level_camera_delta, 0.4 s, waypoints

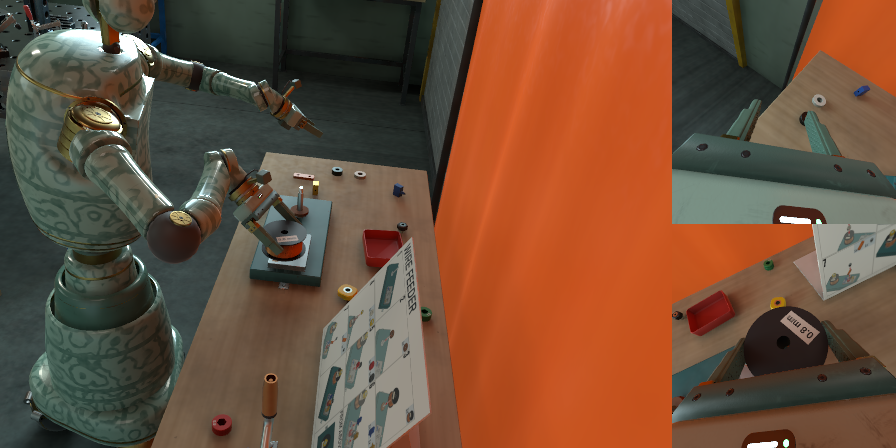R -40 749 1099, 74 63 -25, -33 0 -95, 99. L 3 758 1722, 76 57 31, 39 -1 -92, 62. Base. Camera 886, 5 54 84, 100 -9 0

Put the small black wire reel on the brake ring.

R502483607500448499490 L499500500500500500500 B500500500
